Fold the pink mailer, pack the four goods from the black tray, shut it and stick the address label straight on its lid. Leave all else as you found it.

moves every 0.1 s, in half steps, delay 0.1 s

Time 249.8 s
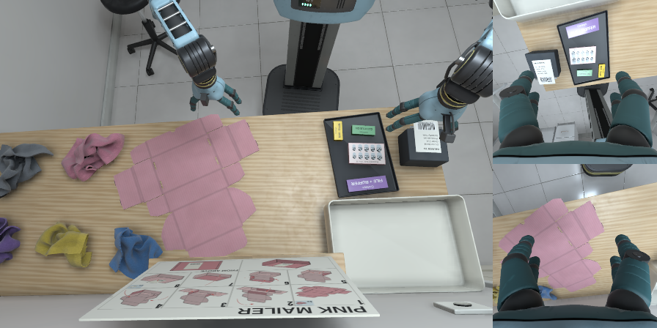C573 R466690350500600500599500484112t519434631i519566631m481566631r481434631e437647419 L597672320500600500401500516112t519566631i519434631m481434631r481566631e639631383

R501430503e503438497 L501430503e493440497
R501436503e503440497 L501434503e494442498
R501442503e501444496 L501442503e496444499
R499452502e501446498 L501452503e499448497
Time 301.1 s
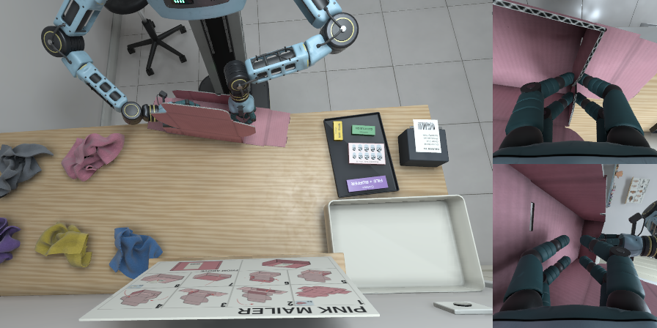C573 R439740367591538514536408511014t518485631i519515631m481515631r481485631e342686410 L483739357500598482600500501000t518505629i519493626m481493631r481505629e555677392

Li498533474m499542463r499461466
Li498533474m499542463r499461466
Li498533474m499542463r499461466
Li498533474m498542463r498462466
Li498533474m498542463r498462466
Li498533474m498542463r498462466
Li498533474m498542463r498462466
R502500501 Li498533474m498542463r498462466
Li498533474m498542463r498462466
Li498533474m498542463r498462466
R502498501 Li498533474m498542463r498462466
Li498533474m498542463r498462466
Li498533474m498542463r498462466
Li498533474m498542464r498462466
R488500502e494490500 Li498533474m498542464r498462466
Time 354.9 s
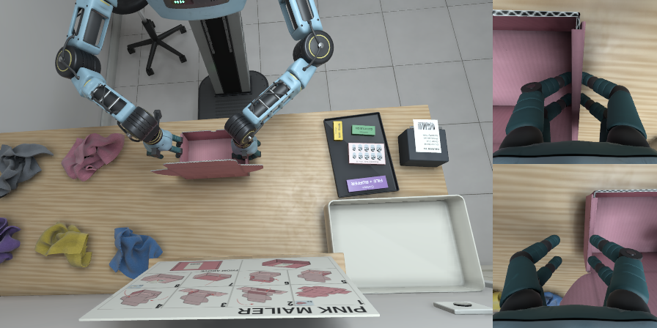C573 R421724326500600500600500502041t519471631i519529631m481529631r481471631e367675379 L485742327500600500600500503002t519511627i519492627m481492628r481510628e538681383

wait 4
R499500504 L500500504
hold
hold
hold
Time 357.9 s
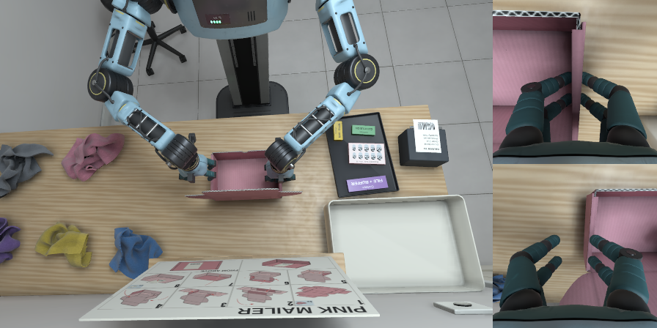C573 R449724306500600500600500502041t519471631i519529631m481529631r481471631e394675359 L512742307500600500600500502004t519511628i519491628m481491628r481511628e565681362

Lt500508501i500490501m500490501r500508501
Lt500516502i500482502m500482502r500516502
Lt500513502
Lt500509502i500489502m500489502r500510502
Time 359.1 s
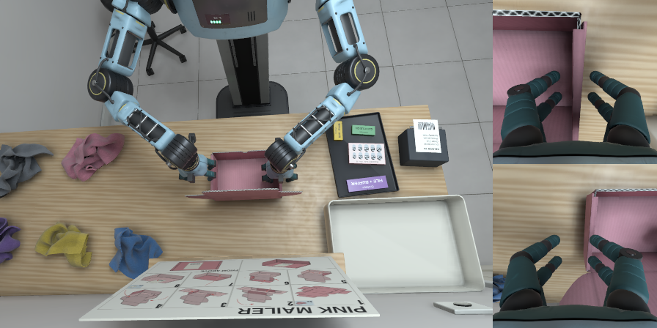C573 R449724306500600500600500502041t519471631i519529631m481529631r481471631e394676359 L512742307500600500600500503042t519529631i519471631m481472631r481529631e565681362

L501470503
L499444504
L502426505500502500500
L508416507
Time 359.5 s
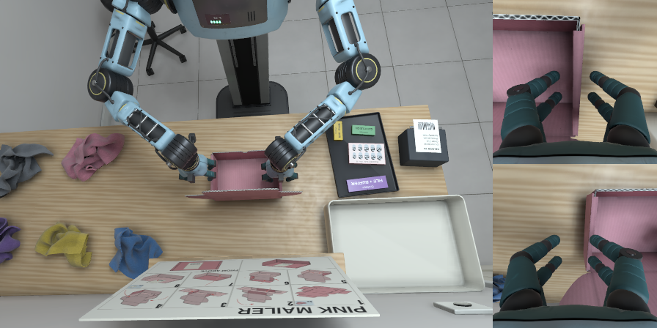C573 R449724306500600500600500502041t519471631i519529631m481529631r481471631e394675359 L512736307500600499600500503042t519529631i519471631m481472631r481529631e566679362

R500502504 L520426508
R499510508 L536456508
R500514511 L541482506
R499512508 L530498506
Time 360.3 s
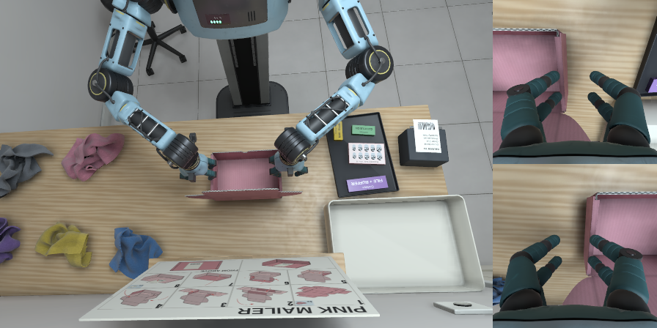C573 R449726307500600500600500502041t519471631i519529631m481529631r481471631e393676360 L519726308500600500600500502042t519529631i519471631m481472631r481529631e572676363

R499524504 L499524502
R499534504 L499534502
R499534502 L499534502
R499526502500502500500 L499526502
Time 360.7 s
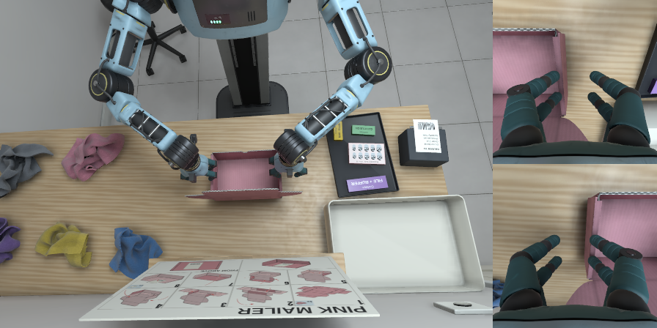C573 R449729307500600500600500502040t519471631i519528631m481528631r481471631e393678360 L518730308500600500600500501042t519529631i519471631m481472631r481529631e571677363

hold
Ri500502502 Lm500499501
Li500502501m500501501
Rm500502502
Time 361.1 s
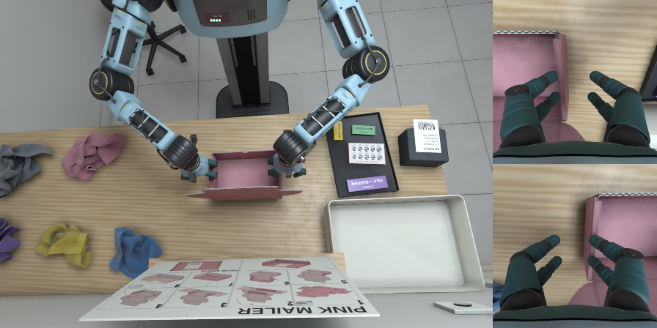C573 R449730307502600499600498501040t519471631i519528630m481528630r481471631e393678361 L518732308500600500600500501045t519529631i519468631m481468631r481529631e571678363

Li500505500m500504500
Ri500503503 Li500506500m500505500
Li500507499m500506499
L503500499500500500500
Ri500503502m500502502 Li500507499m500506499
Ri500503502 Li500508499m500507499
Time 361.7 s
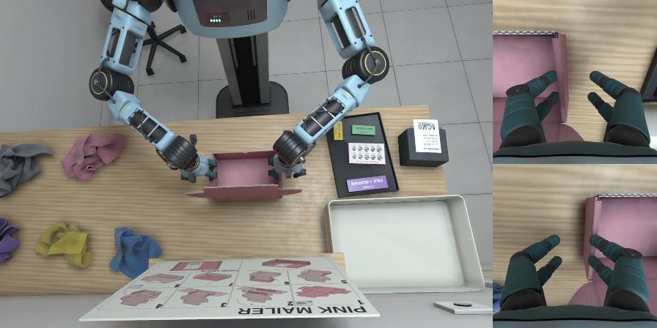C573 R449729307503600500600497501041t519471631i519528631m481529631r481471631e393678361 L518732308500600500600500501044t519529631i519468631m481469631r481529631e571678363

hold
Ri500503502 L503494499i500508499m500507499
L503484499i500509499m500507499
Ri500503502m500502501 L507474499m500507499
L511466500m500508499
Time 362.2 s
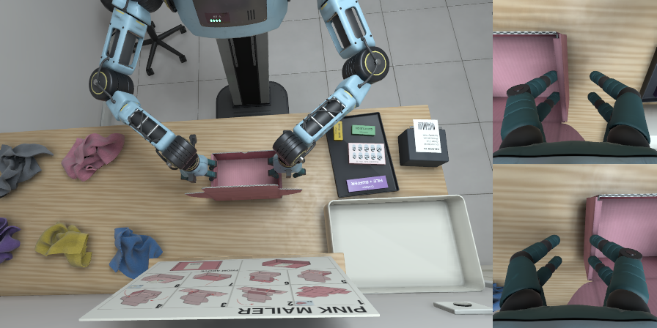C573 R449729307503600500600497501041t519471631i519528631m481529631r481471631e393678361 L518731308500600500600500501044t519529631i519469632m481469632r481529631e571678363

Ri500504502 L515476500i500510498
L518496499
L515516500m500510498
L513528499i500512497
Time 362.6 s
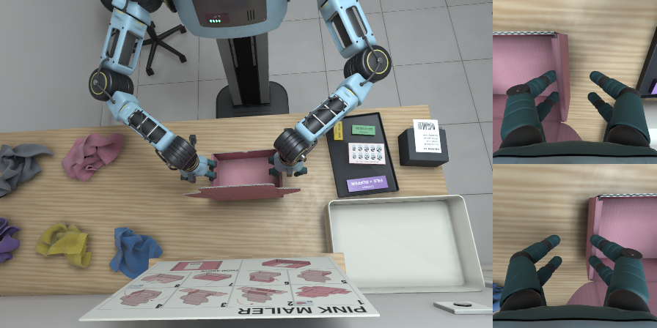C573 R449729307503600500600497501043t519471631i519530631m481531632r481471631e393678361 L519729308500600500600500501045t519529631i519468632m481468632r481529631e572677363

L511526500i500513497m500511497
Rm500499501 Li500513497
Ri500499501m500497500 L507506499m500511497
Ri500498501m500495500 Li500512497m500510498
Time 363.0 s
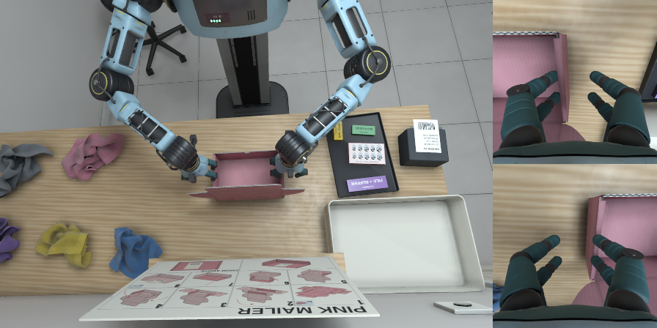C573 R449729307503600500600497501045t519471631i519533632m481533632r481471631e393678361 L519732308500600500600500500042t519529631i519470631m481471631r481529631e572678364

Ri500497501
Ri500496501m500493500 Li500511498
Ri500495501m500492499
Ri500494501
Rm500491499 Lm500508499
Ri500493500m500491499
Rm500491499
Ri500492500m500490499
Ri500492500
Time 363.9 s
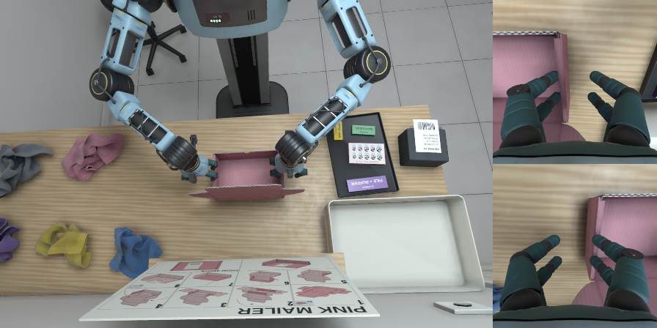C573 R449729307503600500600497501044t519471631i519532631m481531631r481471631e393678361 L519732308499600500600501500042t519529631i519471631m481471631r481529631e572678364

Ri500492500m500490499
Ri500491500m500490499 L507500499
L507492499
Ri500491500m500489499 L504484500
Ri500490500 L504476500
L504472500i500512498m500509499
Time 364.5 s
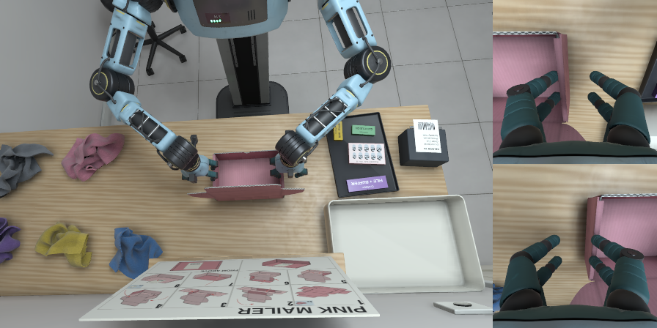C573 R449729307503600500600497501042t519471631i519530631m481530631r481471631e393678361 L519731308500600500600500501042t519529631i519470631m481471631r481529631e572678364

L504470500
L504472500i500513498
L511480500i500514498m500511498
L518490499i500515497
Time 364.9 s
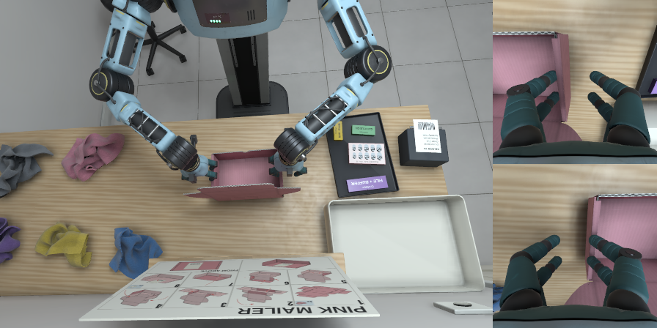C573 R449729307503600500600497501039t519471631i519527631m481526631r481471631e393678361 L518727308500600500600500500045t519529631i519468632m481468632r481529631e572677363

Ri500495501m500495500 L524498499i500516497m500512497
Ri500496501 L526502500i500518496m500514497
Rm500502500 L522500498500498500500
Rm500506501 Li500519495m500515496
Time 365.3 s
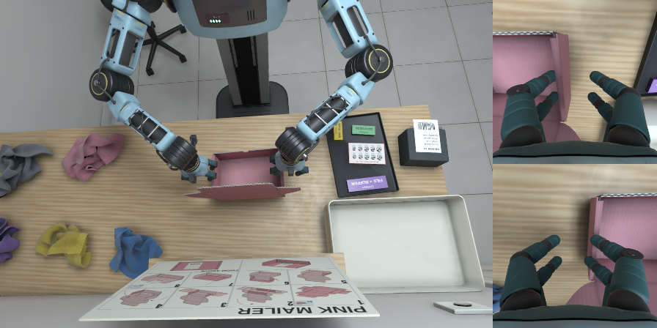C573 R449730307503600500600497501044t519471631i519532631m481522631r481471631e393678360 L520727309500600500600500500045t519529631i519467632m481468632r481529631e573677364

Ri500489501m500507501 Li500519495m500515496
Ri500487500 Li500520495m500516496
Ri500485500m500503500 Li500519495
Ri500484500 Li500519495m500515496
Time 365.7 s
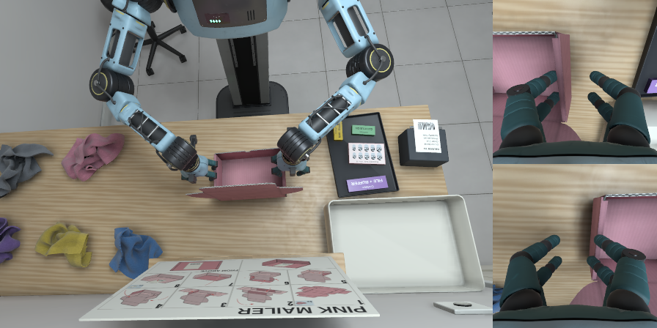C573 R449729307504600501600496501048t519471631i519535632m481529631r481471631e393678361 L520727308500600500600500501043t519529631i519469631m481470631r481529631e573677364

Ri500482499
Ri500481499 L511498500i500519495
Ri500480498
Ri500478498 Li500519495
R497520503i500477498 L512500498
R497516503i500476497 L510504497
R497514503i500475497 L510508497m500515496
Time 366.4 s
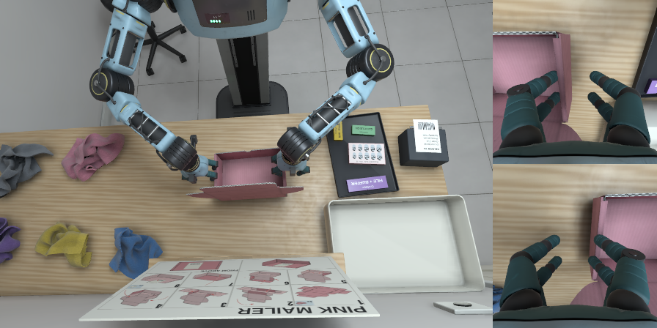C573 R449729307504600501600496501047t519471631i519535632m481529631r481471631e394678360 L520727309500600500600500501042t519529631i519470631m481471631r481529631e573677364

R497512503i500475496 L509512499i500519495m500515497
R497508503i500475496 L507512499m500514497
R504496501i500499499 L499512502i500499500m500498501
R505488504i500513502 L499512504i500487503m500490502
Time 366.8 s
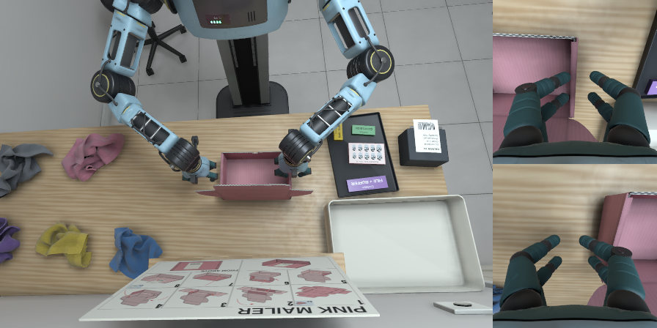C573 R449731307500600500600500501024t519471631i519512629m481529631r481471631e394679360 L522729308500600500600500501026t519529631i519487627m481483628r481529631e573677364

R503488503i500516502 L498512506i500485504m500488503
R506488502i500512501 L497510503i500489503
R511486500 L491504501m500495501e492496493
R515484500500498500500 L488500502
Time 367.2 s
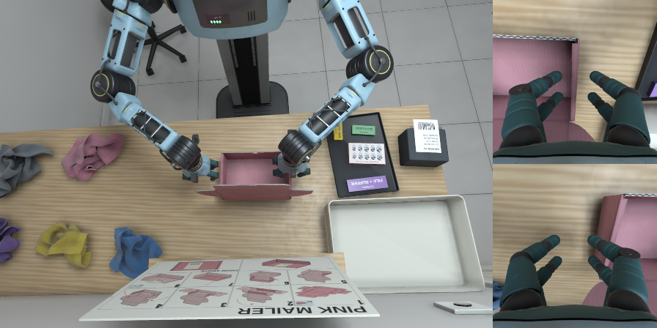C573 R450729307500600500600500501040t519471631i519527631m481529631r481471631e395678360 L521731308500600500600500501040t519529631i519473631m481472631r481529631e573678364

R519482501 L487494501i500498500
R516484502 L488488502
L493480501
L497474503
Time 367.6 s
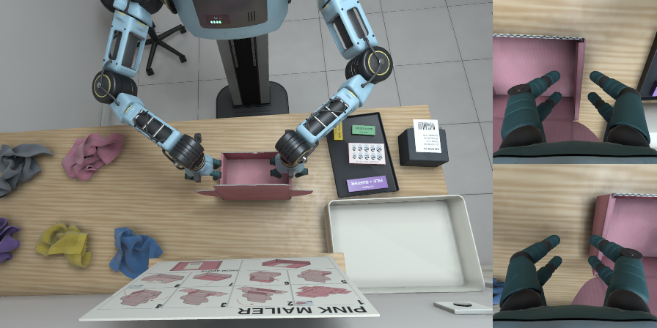C573 R453727307500600500600500502041t519471631i519529631m481529631r481471631e396677359 L519730308500600500600500501042t519529631i519471631m481471631r481529631e572677363

L501472503
L507476503
L518484503
L527492502
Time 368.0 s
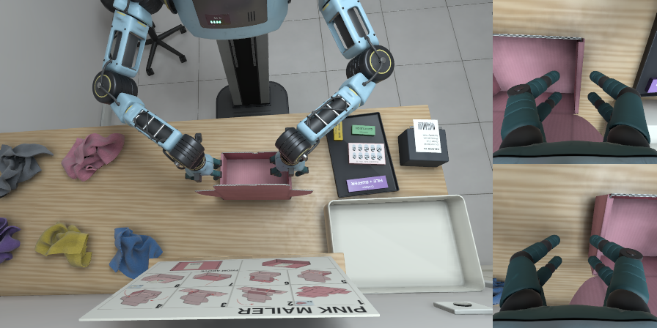C573 R453726307500600500600500502041t519471631i519529631m481529631r481471631e396677358 L520726308500600500600500501042t519529631i519471631m481471631r481529631e573676363

L531498504
L529500503
hold
R499498502
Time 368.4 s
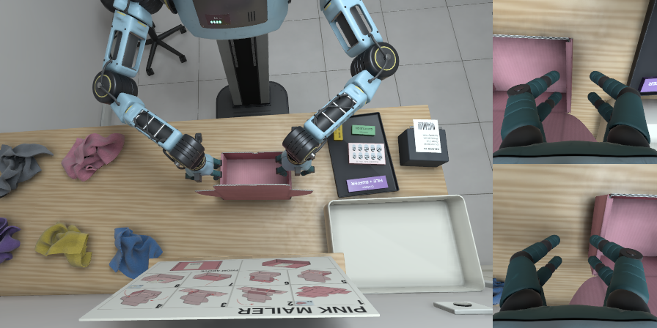C573 R453726307500600500600500502041t519471631i519529631m481529631r481471631e396677358 L524725308500600500600500501042t519529631i519471631m481471631r481529631e576675365

hold
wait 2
R507500505500502500500 L507502499500502500500
R515502506500504500500 L516506493500504500500
R520502508500506500500 L522508489500506500500
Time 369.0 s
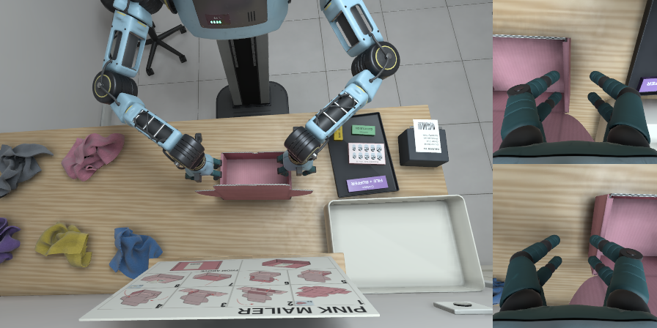C573 R453726307500600500600500501041t519471631i519529631m481529631r481471631e397677358 L525726308500600500600500501042t519529631i519471631m481471631r481529631e576675365

R523502507500506500500 L522510489500508500500
R517502507 L516506493
hold
hold
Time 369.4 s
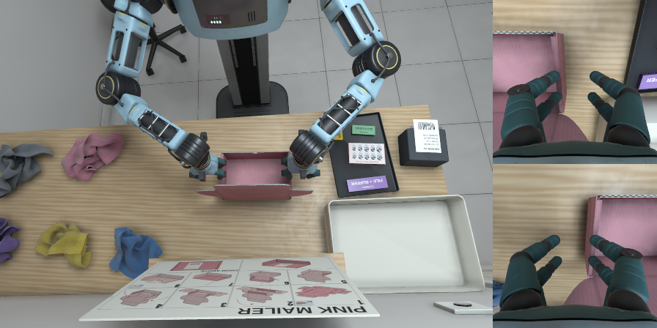C573 R457727308500600500600500498041t519471631i519529631m481529631r481471631e399678358 L528727306500600500600500497042t519529631i519471631m481471631r481529631e577675366

hold
hold
R499506502 L501506503
R499512502 L501512503
R501518503500502500500 L501518503
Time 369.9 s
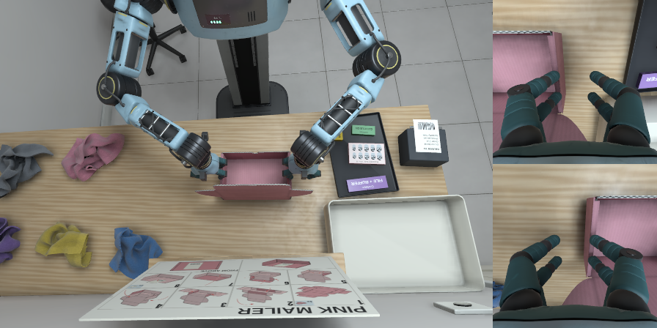C573 R457727308500600500600500498041t519471631i519529631m481529631r481471631e399678358 L529727306500600500600500497042t519529631i519471631m481471631r481529631e577675366

R501520503 L499520502
R501520503 L499520502
R499522502 L499526502
R499522502i500501501 L501526503
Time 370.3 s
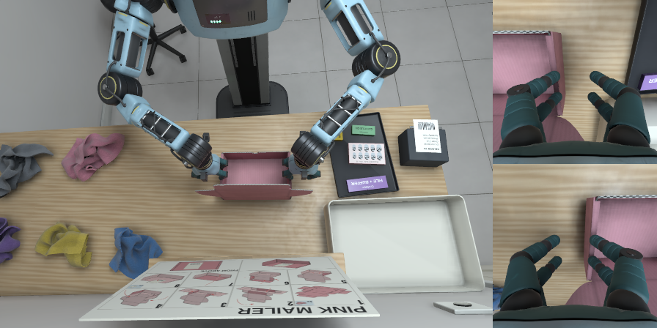C573 R457729308501600500600499497041t519471631i519528630m481528631r481471631e399679358 L529729306499600499600501497041t519529631i519472630m481472630r481529631e577676366

Lm500498501
Li500498502
Ri500502502 Li500497502m500497502
Ri500503502 Lm500496502
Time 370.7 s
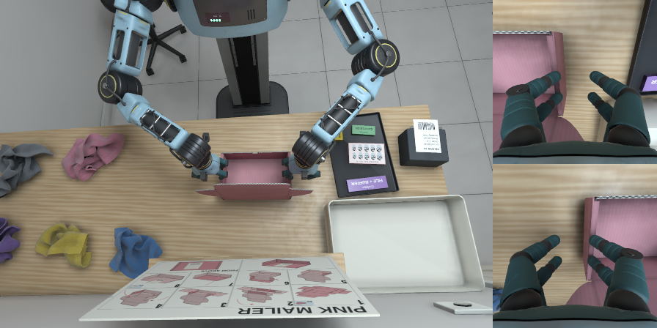C573 R457730308502600499600498497040t519471631i519528630m481528630r481471631e399679358 L528729306497600499600503497040t519529631i519473630m481473630r481529631e577676366

Rm500502502 Li500496503
Lm500495502
Rm500503502 Li500496503
Ri500504503 Lm500495502
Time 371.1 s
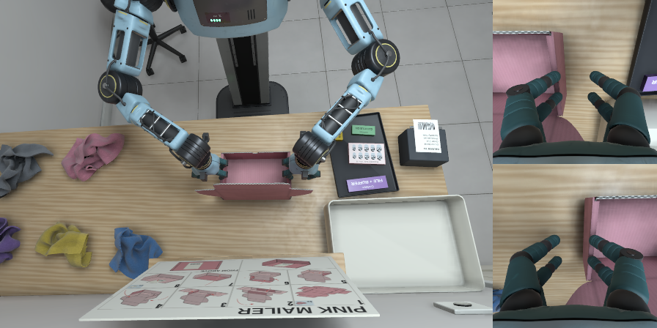C573 R457730308502600499600498497040t519471631i519528630m481528631r481471631e399679358 L528729306497600499600503497041t519529631i519472630m481472630r481529631e577676366

Li500496503
Lm500495502
Ri500504502
Li500496503m500495502
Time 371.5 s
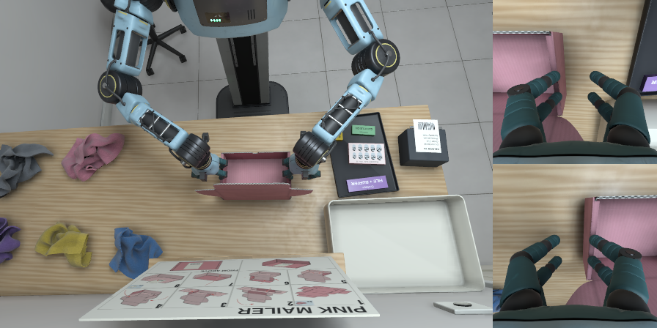C573 R457729308503600500600497497040t519471631i519528631m481528631r481471631e399679358 L529729306497600500600503497041t519529631i519472631m481472631r481529631e577676366

Ri500505502m500503501
hold
hold
R497498501500496506500m500504501 L504498506
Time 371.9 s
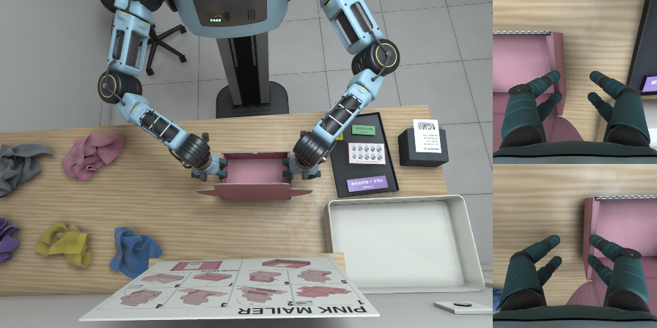C573 R457729308503600500600497497040t519471631i519528631m481528631r481471631e399679358 L529729306497600500600503497041t519529631i519472631m481472631r481529631e577676366

R498472499499490504500 L514470512
R497442497495472502500i500505502 L547454534
R496414494488452497500i500502500m500500499 L582444559498502495500i500499500m500499500
R493412495485434494500i500498499m500498499 L610460590i500503498m500503499
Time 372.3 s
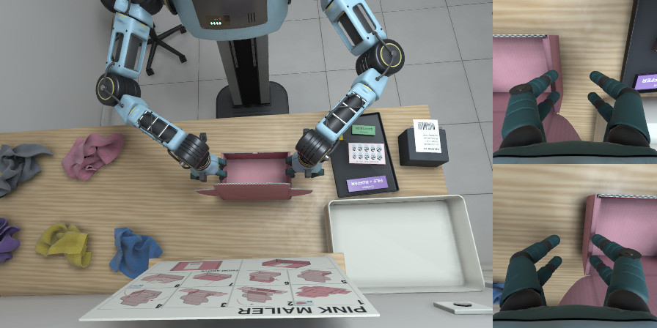C573 R457723307502600498600498509045t519471631i519533633m481532632r481471631e397677358 L534724309499600500600501497045t519529631i519468633m481468633r481529631e583674370

R492422493482424491500i500497498 L620482609501502498500e606464607
R490436487483422489500 L611504625503504499500i500503498
R489444485483422489500m500499500 L599520635m500502499
R489446485483422489500 L584530644
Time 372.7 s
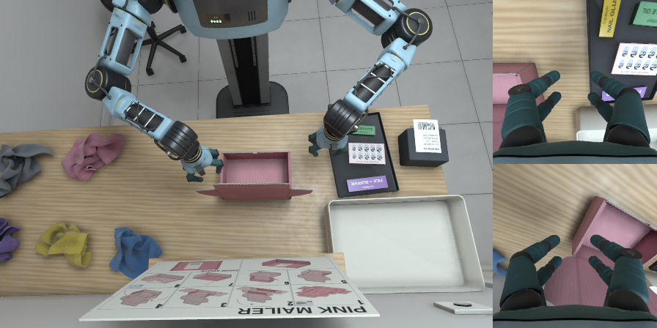C573 R456712305509599491589496546042t519471631i519530631m481530631r481471631e394673358 L551722325500600499600500496041t519529631i519471631m481470632r481529631e596670383

R489444485482420491500 L577540641503502499500
R488444487482420491500 L565558617
R489446485482420491500 L552574586
R490448483483422489500e487476501 L534578548
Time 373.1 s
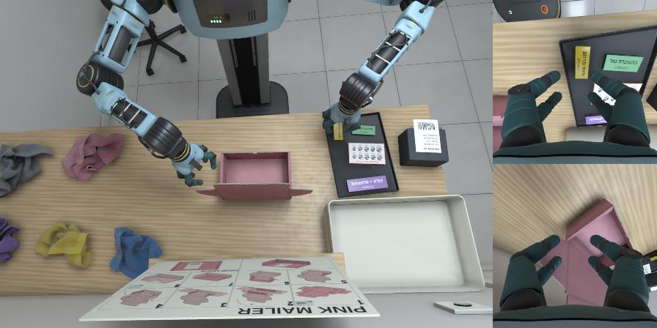C573 R454702302521597488555498583042t519471631i519529631m481529631r481471631e389668359 L564731347500600499600500495041t519529631i519472631m481471631r481529631e608659408

R487450478483422489500 L521568523
R488456465483424489500 L510544508
R490464451485430490500
R493484441488448493500
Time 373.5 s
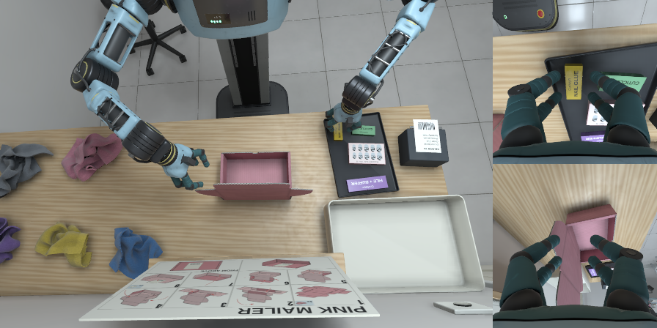C573 R453695298530595491520503598042t519471631i519529631m481529631r481471631e388666359 L567740350500600500600500494041t519529631i519472631m481472631r481529631e608659409

R495500442
R497508458496488499500
hold
hold
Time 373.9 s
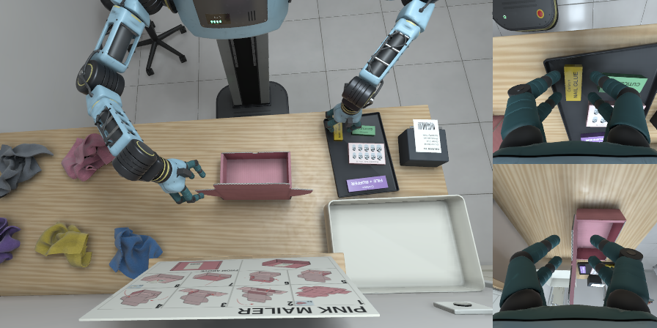C573 R453694289534594494502506600042t519471631i519529631m481529631r481471631e394663355 L567740350500600500600500494041t519529631i519472631m481472631r481529631e608659409

hold
hold
hold
L502508505
